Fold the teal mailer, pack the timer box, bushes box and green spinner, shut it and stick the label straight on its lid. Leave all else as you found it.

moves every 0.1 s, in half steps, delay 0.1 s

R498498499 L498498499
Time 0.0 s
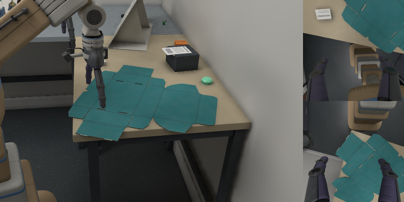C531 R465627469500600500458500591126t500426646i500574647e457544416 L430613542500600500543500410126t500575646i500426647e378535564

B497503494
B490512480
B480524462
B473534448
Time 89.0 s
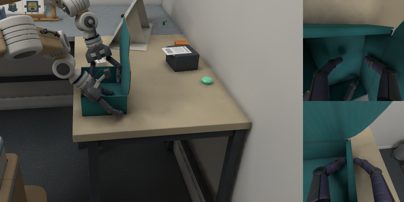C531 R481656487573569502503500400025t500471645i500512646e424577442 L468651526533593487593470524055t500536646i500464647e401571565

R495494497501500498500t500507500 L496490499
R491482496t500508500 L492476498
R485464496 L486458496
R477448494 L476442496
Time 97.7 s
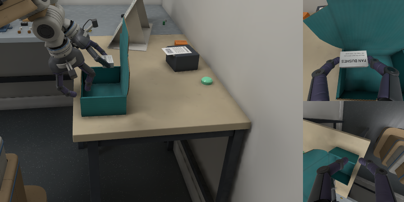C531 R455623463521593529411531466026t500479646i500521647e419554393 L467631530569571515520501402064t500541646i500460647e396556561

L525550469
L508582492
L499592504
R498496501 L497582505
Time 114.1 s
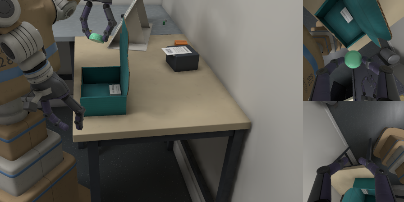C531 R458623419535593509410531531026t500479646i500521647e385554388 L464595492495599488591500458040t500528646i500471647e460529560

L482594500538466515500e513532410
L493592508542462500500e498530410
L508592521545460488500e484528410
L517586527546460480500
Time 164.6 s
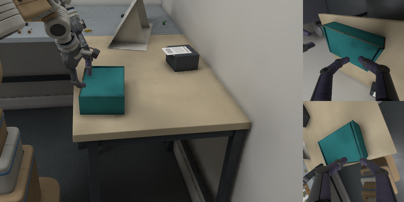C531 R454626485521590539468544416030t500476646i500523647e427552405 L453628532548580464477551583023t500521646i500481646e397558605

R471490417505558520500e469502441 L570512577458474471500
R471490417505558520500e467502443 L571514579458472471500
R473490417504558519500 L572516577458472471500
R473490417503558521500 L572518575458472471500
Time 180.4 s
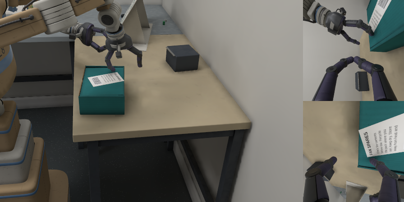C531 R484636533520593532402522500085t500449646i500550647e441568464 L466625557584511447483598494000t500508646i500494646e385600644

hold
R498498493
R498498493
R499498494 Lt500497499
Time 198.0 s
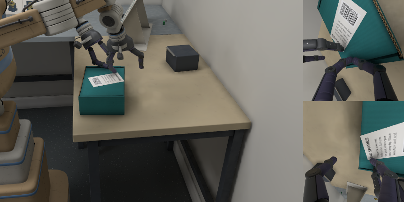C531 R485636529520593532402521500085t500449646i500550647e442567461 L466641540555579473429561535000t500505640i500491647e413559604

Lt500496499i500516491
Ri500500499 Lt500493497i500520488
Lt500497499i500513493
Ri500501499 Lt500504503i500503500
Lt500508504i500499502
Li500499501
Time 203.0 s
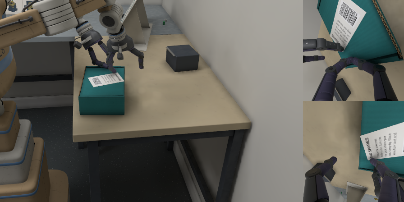C531 R485636529520593532402521500085t500449646i500551647e442567461 L466641540555579474429561535000t500504639i500494645e413559604

hold
Lt500504501i500505497
Lt500498499i500514492
Lt500494497i500519488
Lt500498499i500512493
Lt500505503i500501500
Lt500508504i500497502
Rt500494500i500506500 L498498500
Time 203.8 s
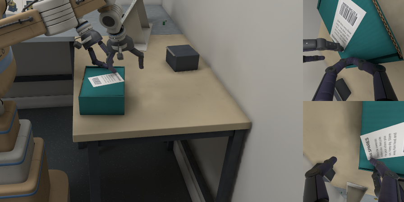C531 R485636529520593532402522500085t500449646i500551647e442567461 L466641540555579474429561535000t500504639i500493645e413559604

R496492499t500482500i500521499 L497488505t500512504i500494502
R496486499t500475498i500537493 L495474511t500518504i500487501
R496480499t500469490i500545482 L493462521495504495500t500520504i500482501
R496478499t500470484i500531483 L492460533491510487500i500486500
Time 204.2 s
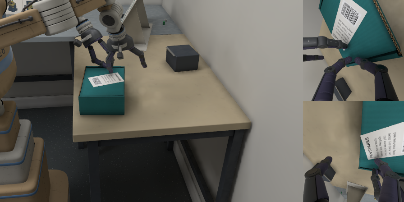C531 R485635529520593532402522500122t500431646i500570646e442567461 L466638541555579473429561535011t500514643i500487648e412557606

R489484502500500502500t500482487i500515489 L486470548485520478500i500493500
R483490502499498504500t500490491i500504496 L483480560478528470500t500500501i500499499e424570642
R477496501499498506500 L482486568475532467500e401596647
R475500500497498505500 L482486568474532465500t500498500e387604625
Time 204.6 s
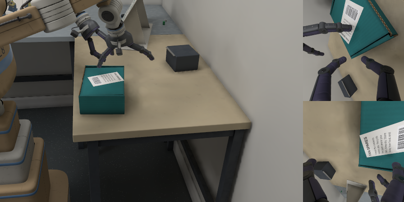C531 R484632530519593532402520499126t500404631i500599630e441565462 L464632550561567458443574536036t500527645i500474648e401564627

R473500500497498505500 L484488558477526468500t500498500i500501500
R472502497498498508500i500501500 L489488547482522473500i500501500
R474502498498498508500 L494492525490514483500
R474502498498498508500
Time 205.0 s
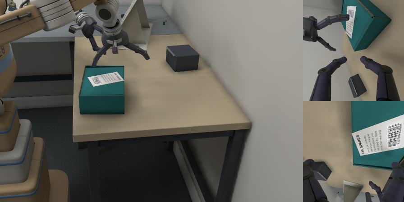C531 R479632530515594530401516498126t500402629i500599631e441565462 L461630562563545437467589531033t500525645i500475647e381581646

R473502500498498508500i500499500
R473502500498498508500 Lt500499501i500501500
R473502500498498508500e494492509
R473500500498498508500
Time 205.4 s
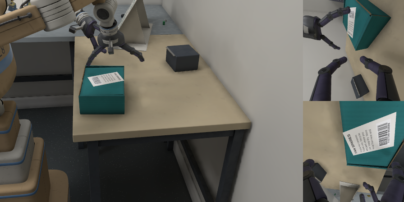C531 R474633531509595529401511496126t500402629i500599631e441565463 L461629563563542435471591531032t500524646i500476647e379583647

R473500500498496508500
R473500500499498506500
R473502500499498506500
R474502498498498508500e496496509
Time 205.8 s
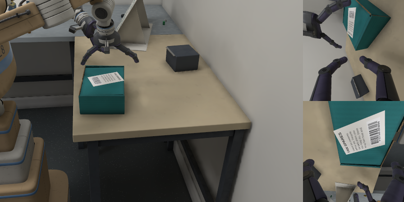C531 R469633531504596528400506494126t500402629i500598632e440564464 L461629563563542435471591530030t500524646i500477647e379583647

R478504499498498508500e495496511
R481508502e496496507
R487516503500498502500e500508510
R493520502
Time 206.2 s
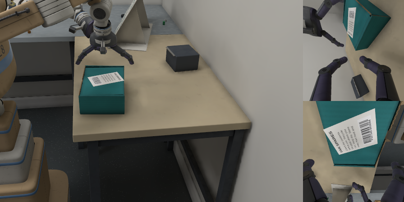C531 R464635532499596526400501493126t500402629i500598632e439563464 L461629563563542435471591530030t500524646i500477647e379583647

R497524503
R497524505
R497524505
R497522503
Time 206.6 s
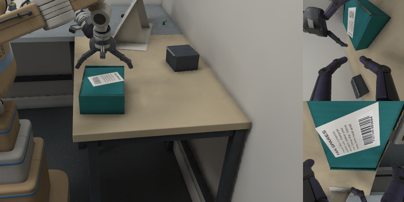C531 R463640533499597526400501492126t500402629i500598632e440566466 L461629563563542435471591530030t500524646i500477647e379583647

R497520503
R498516501
R498508500
hold
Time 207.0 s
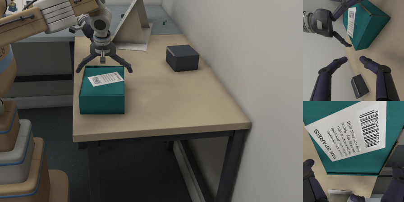C531 R463645534499597526400501492126t500402629i500598632e440569467 L461629563563542435471591530030t500524646i500477647e379583647

hold
hold
R496500499t500512510i500487508
R493502502500498500500
R494502501t500511509i500488508
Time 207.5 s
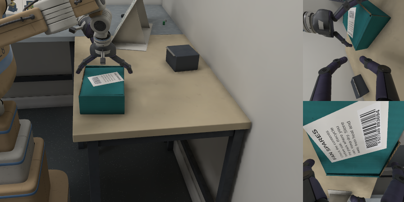C531 R463646535499597526400501492126t500404631i500596633e441569467 L461629563563542435471591530030t500524646i500477647e379583647

Rt500511508i500487508
R499498498i500492506
Rt500502500i500497501
Rt500504501i500491503
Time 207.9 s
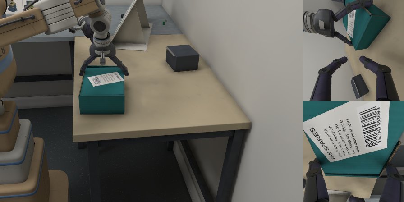C531 R463646535499597526400501492126t500415640i500585640e440569467 L461629563563542435471591530030t500524646i500477647e379583647

Rt500507502i500487505
Rt500507503
Rt500508504i500488505
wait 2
R495498497498494500500
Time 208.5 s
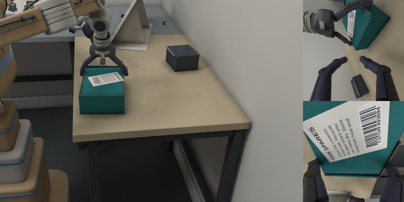C531 R463646535498597526400500491126t500416640i500583641e440569468 L461629563563542435471591530030t500524646i500477647e379583647

R493498496498486500500
R487498495496478499500
R483498492494470499500
R482498489492464498500
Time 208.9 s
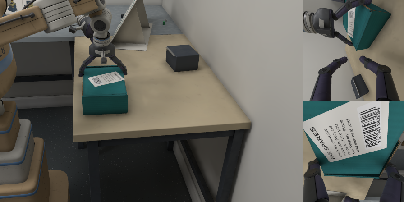C531 R462646535496597524401501483126t500416640i500582641e440569469 L461629563563542435471591530030t500524646i500477647e379583647

R482498488492462498500
R480498487493460496500
R481498485495458497500
R481498483495458497500
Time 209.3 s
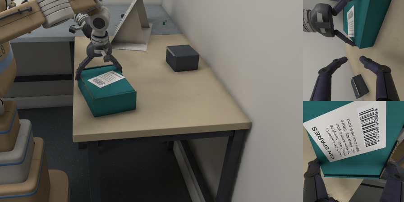C531 R458646533492598517411501455126t500416640i500582641e437566472 L461629563563542435471591530030t500524646i500477647e379583647

R484498482493460496500
R484498482493460494500
R484498480493460494500
R487498478495460495500
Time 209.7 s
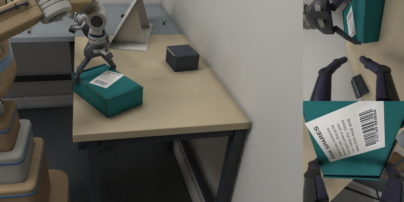C531 R455646530491599510425501433126t500416640i500582641e435563473 L461629563563542435471591530030t500524646i500477647e379583647

R489498479495460495500
R490498475496460493500
R490498475496460493500
R492498473496460493500
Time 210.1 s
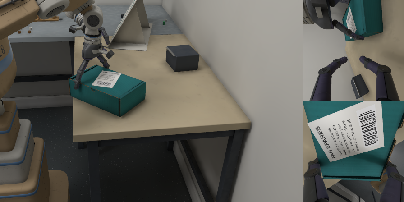C531 R453646525494600504450501413126t500416640i500582641e434560473 L461629563563542435471591530030t500524646i500477647e379583647

R494498476498460493500
R496498474498460493500
R498498473498460493500
R500498473498460491500
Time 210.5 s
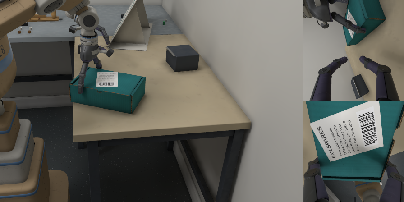C531 R452646520499600501477500403126t500416640i500582641e433556470 L461629563563542435471591530030t500524646i500477647e379583647

R500498473500460492500
R503498472500460492500
R505498472500460492500
R506498475500462492500e496482483
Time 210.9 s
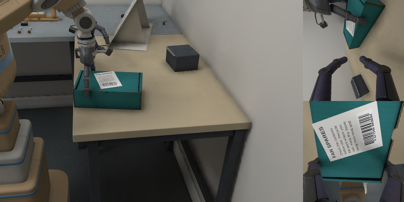C531 R453646515504600501502501400126t500416640i500582641e433552466 L461629563563542435471591530030t500524646i500477647e379583647

R506498475502460492500e496482481
R509498473502460492500
R510498474502460492500 L497498495
R512498474504460493500 L495500486
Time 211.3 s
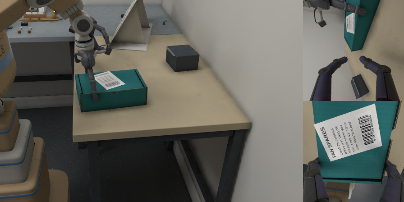C531 R455646510509599504533500406126t500416640i500582641e433549461 L461629563563542435471591530030t500524646i500477647e379583647

R514498475504460493500 L492504473501502502500
R516498477504462493500 L489506458503502503500
R518498478504460493500 L487510450503502503500
R517498479505462495500 L486512447503502503500
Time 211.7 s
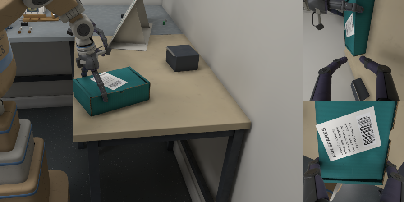C531 R458646506512599509556500417126t500416640i500582641e433547454 L460631558562544435470590532030t500524646i500477647e382582646

R514498483505468495500e514514466 L486510447503502503500
R512498486503474495500e513516472 L486510445503502503500
R509498490503480497500 L485510445503502503500
L486510445503502503500e548490464
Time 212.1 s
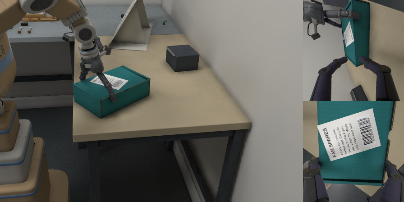C531 R462646502513598515575500434126t500416640i500582641e435548447 L457634546560547435468588534030t500524646i500477647e391582641

L486510447503502503500
L488508454503502503500
L490506467
L495502480
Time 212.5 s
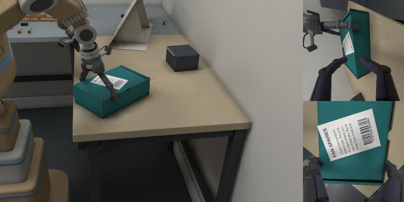C531 R463646502513598516576501436126t500416640i500582641e435548446 L455637536558550435467587537030t500524646i500477647e400581634

hold
hold
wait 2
L498498500502500500500
R498500500t500508504i500490505
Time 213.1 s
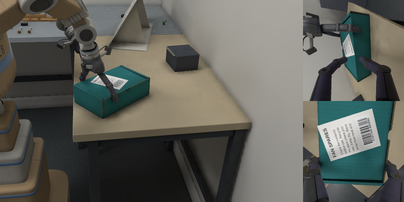C531 R463646502513598516576501436126t500416640i500582641e435548446 L454637535558550435467587537030t500524646i500477647e402581632

hold
hold
hold
L501498494500496500500
L507500489500492500500
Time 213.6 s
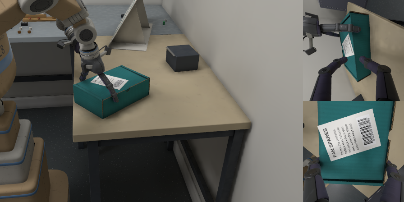C531 R462646502513598516576501436126t500416640i500584640e435548446 L454637535558550436467586538030t500524646i500477647e402580632

L510502484500488500500
L513504480500486500500
L511504482500486500500
L510502486500490500500
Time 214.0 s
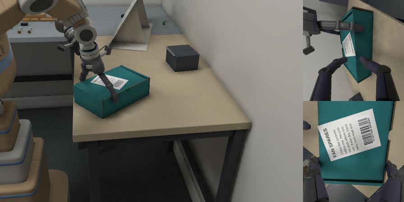C531 R462646502513598516576501436126t500416640i500584640e435548446 L457638532562550440464586535030t500524646i500477647e407580627

L507500489500494500500
L506498491
L504498493
L503498495
